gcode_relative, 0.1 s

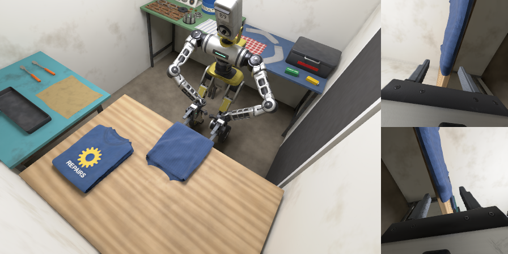R 526 15 792, 100 -1 0, 0 0 100, 70. L 528 222 792, 100 0 0, 0 0 -100, 70. Base. Camera 1241 432 1841, -53 -27 -80, -55 83 8

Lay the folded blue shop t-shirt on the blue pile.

T1 G91 G1 X4.8 Y-0.3 Z-0.1
T2 G91 G1 X4.8 Y-0.3 Z-0.1
